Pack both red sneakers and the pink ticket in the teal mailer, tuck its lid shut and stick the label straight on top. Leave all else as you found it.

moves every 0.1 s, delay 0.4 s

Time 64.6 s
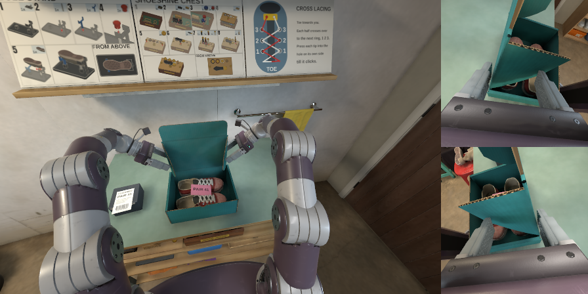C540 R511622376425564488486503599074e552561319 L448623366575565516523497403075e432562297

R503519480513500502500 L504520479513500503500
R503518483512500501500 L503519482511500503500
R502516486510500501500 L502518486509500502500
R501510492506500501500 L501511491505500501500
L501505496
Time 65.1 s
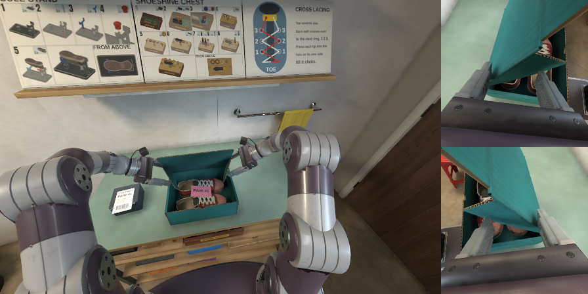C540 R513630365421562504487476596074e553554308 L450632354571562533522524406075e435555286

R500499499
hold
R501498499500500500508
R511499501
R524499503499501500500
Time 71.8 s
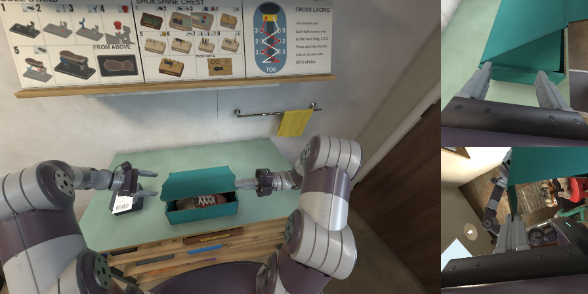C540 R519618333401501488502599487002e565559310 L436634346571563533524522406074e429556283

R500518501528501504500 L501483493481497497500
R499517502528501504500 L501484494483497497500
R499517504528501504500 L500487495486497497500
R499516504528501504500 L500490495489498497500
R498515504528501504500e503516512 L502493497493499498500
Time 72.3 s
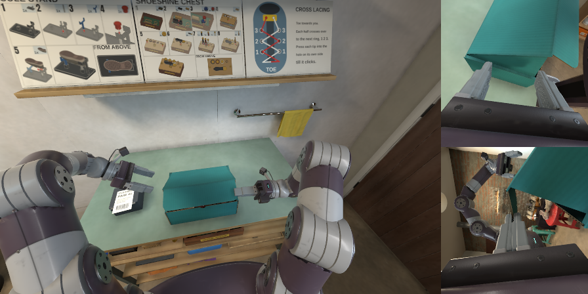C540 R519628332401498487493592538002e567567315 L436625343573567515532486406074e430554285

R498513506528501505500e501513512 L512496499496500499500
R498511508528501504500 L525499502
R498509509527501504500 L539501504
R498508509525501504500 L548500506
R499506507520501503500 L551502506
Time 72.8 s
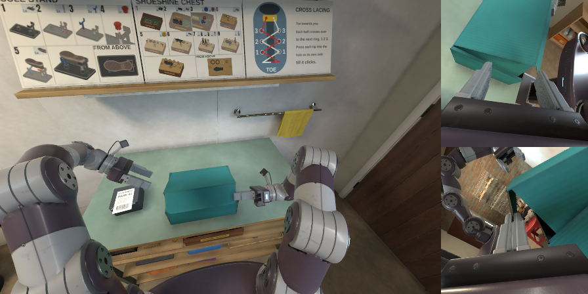C540 R518637334401496485486561578002e568576321 L438621342575566505535468412074e430555286

R499504505514501502500 L549504504
L539506502
R499500500502501500500 L526505500
L512503499
hold
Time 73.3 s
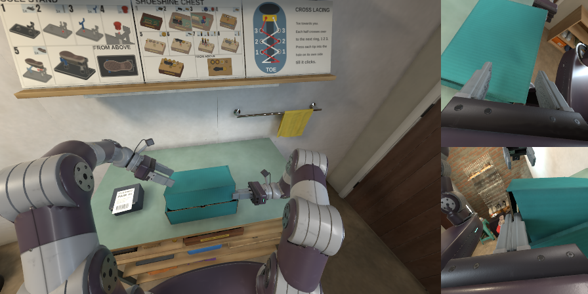C540 R517641339402495483482524596002e567581325 L462622345575566505534467412074e441552286

hold
hold
R498500501504500500500 L500503496501500500460
R497501502507500501500 L501507493502499500460
R497503501507500501500 L500509492503499500460
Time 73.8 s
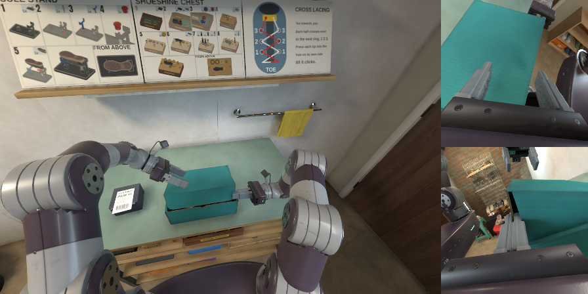C540 R517641339402495483483522596002e567581325 L469624346575566505534467412074e444551285

R498505499506500500500 L500510493503500501466
R499505498505501500500 L500509493502500501500
R499505498505501500500 L500509494502500501500
R499505498505500500500 L500508495503500500500
R499505498505500500500 L500506496
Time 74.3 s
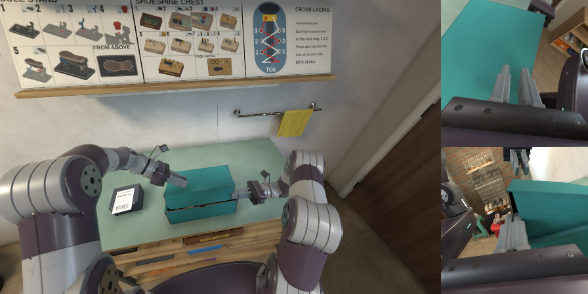C540 R517643339402495482482515597002e567583326 L470628343575566508535471411000e444551284

R499504499504500500500 L500505496501500500500
R499503499504500500500 L500504496501500501500
L500503498501500501500
hold
hold
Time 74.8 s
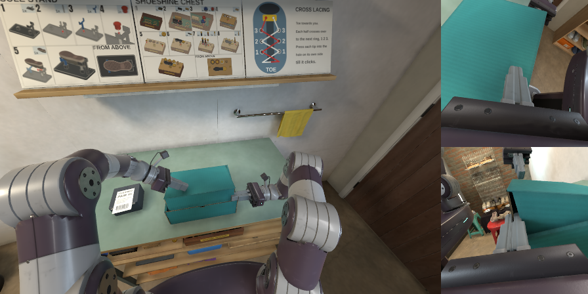C540 R517645339402495482482510598002e567585326 L470632341575566510535474410000e444551283

hold
R499501499502500500510
R499501499502500500508
hold
hold
R504500499
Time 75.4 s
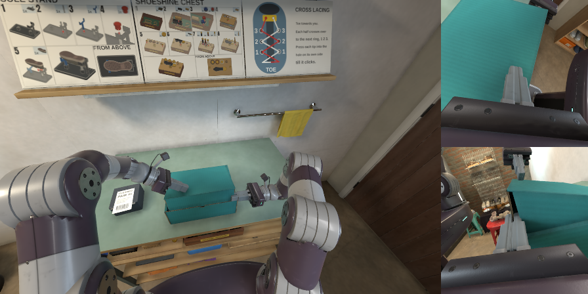C540 R517646339402495482481509598009e567585327 L470633341574566511536475410000e444551283

R512498500
R524494501 L500500498501500500500
R535489503 L501502497502500500500
R536486504 L501503496502500500500
R530485504500500500500 L500504496502500501500
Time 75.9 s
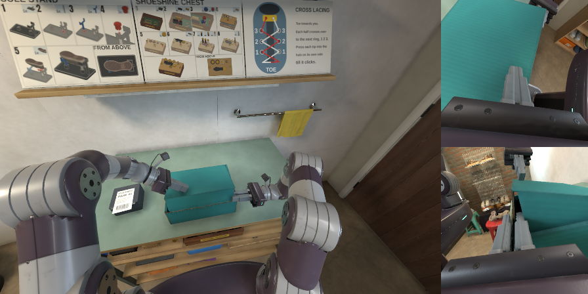C540 R519645339402495482482507598009e569585326 L470633341574566511536475410000e444551283

R518488502 L500510495504501501500
R507494500 L501518493506501502500
L500521493509500502500
L500523493511500502500
L500521494510500502500
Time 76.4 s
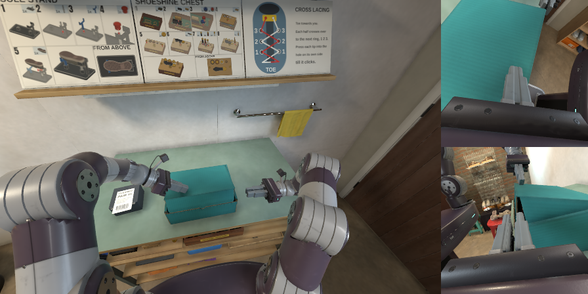C540 R535639342402495483482507598009e577583323 L470635340574566514535480409000e444551282

L500517496507500502500
L500513498505499502500
L500511498505499501500
L499507498504500501500
L499503498
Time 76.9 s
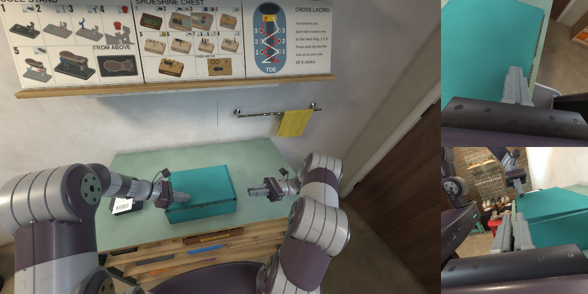C540 R535639342402495482482507598009e577583323 L471647337572565525535497406000e443554282

hold
hold
hold
R491498506501502495500 L498489500500500500540
R481497514501503490500 L493477499500500500540
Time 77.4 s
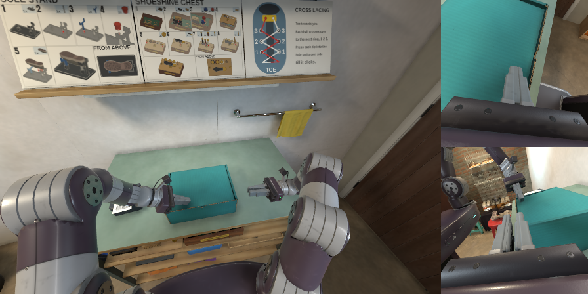C540 R535639342402495482482507598009e577583323 L471649337571564528535502407000e443556283

R471496520502505485500 L473478497503500501540
R465496525503507481500 L452487495505501502528
R462495529503508477500 L440495495506501503500
R462495530502508476500 L437500495506501504500
R462495530503509476500 L436504495507501505500
R463494530503509477500 L437507495508500506500
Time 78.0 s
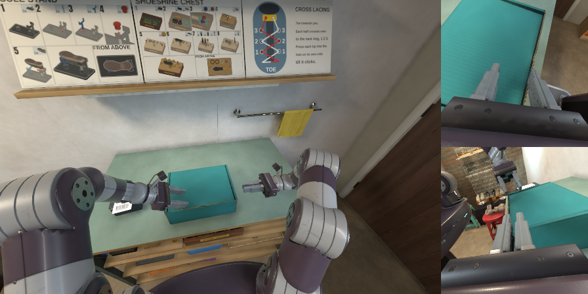C540 R526638349401512488489507599009e567573320 L463642336570564530536505407064e440552277

R466494528503508479500 L437509495509500506500
R470494525503507483500 L436510495509501506500
R476494519502505488500 L436511496509501506500
R483495514502503493500 L437511496509500506500
R492497507 L444509496508500506500
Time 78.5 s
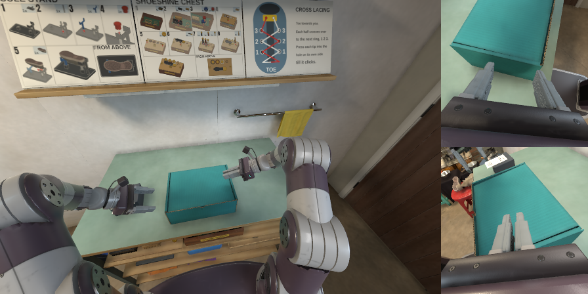C540 R506636365415552502505504600009e550560313 L429644333566565538533521408068e425557277

L451507496507500505500
L462505497506500504500
L474504498504500504500
L487502499
L496500499501499501500
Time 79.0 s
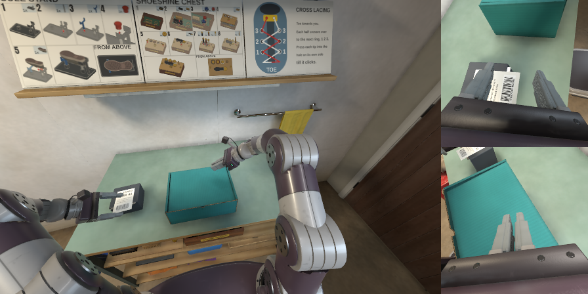C540 R496635373424565509511499599009e545558312 L397649330560564547529538412068e407569276

hold
hold
hold
hold
L502498499
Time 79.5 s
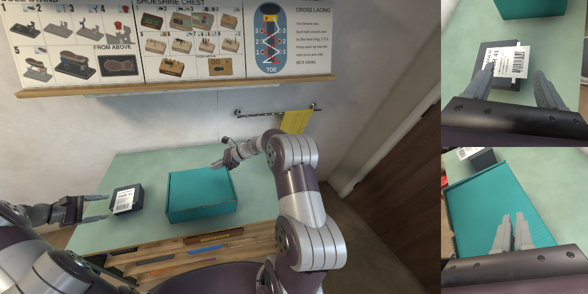C540 R496635373424565509511499599009e545558312 L387651329558564551528543414068e403572275

R502500499
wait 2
L501499500
hold
L504502501
L509506505
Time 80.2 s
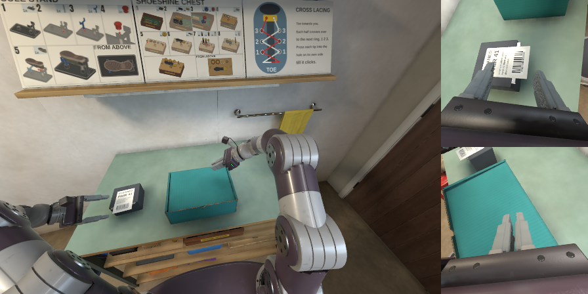C540 R497635373424565509511499599009e545558312 L387651329558564551528543414068e403571275

L512510508
L513512509
L513512509
Re500499500 L513512509e506509506
L510506509e506507504
L506497507e504501502
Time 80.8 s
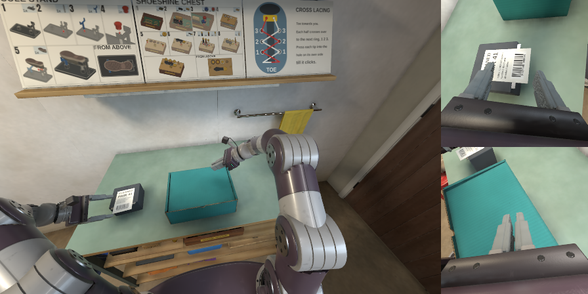C540 R497635373424565509511499599009e545558312 L391655332558564551528543414068e404573278

L503492505e503497501
L501489503e502496500
L500490502e501496500
Le500499500
hold
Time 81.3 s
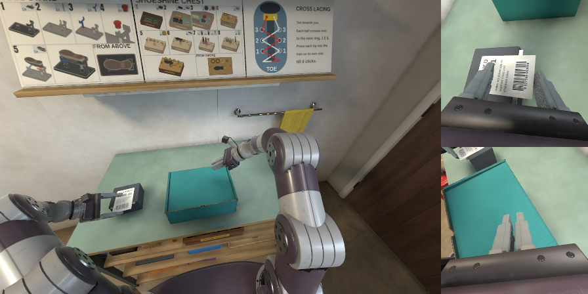C540 R497634373424565509511499599009e545557312 L395657337558564551528543414068e407574280

hold
hold
L501499499500500500460
L501499499500500500460
L501499499500500500460
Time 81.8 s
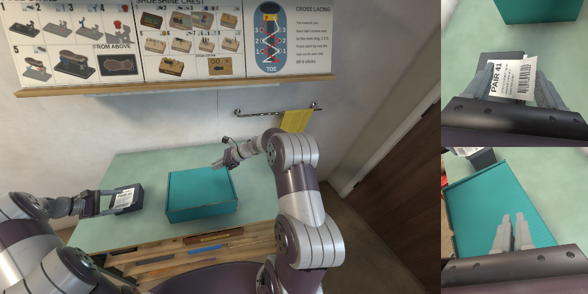C540 R497634373424565509511499599009e545557312 L395654338558564551528543414068e407573280

L501501503500500500466
hold
hold
hold
hold
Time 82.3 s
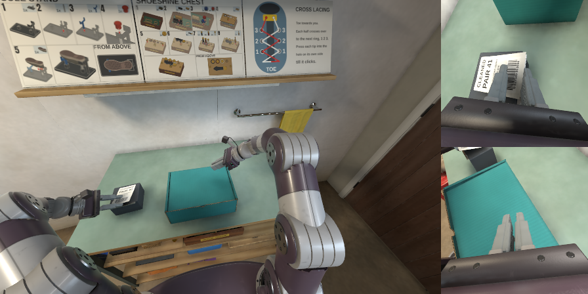C540 R497634373424565509511499599009e545557312 L395654338558564551528543414000e407573280

hold
hold
R500499500500500500491 L500496500
L499490503
L498485505
